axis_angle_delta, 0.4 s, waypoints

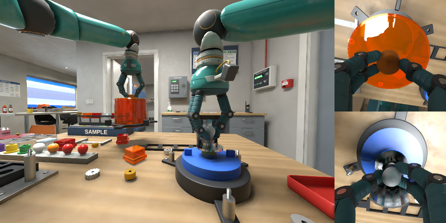R 468 13 109, 1 -2 -100, -45 89 -2, 13, tips 0 -16 146, 12 15 147, -12 13 147. L 610 332 226, 0 0 -100, 37 -93 0, 25, tips 0 21 145, 12 -21 146, -12 -23 146. Base. Camera 187 28 163, 95 31 -3, 31 -95 0

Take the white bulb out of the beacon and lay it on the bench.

right position: 0.0 0.0 1.0; rotation: 0.04 -0.04 -1.00 0.5; gripper: 0.0; thumb: 0.0 1.7 -0.7; index: 0.0 -1.4 -0.5; middle: 0.0 -1.4 -0.6
left position: -0.1 0.0 0.1; gripper: 1.0; thumb: 0.0 -2.1 -0.9; index: 0.0 1.6 -0.6; middle: 0.0 1.7 -0.6
base: 0.0 0.0 0.0
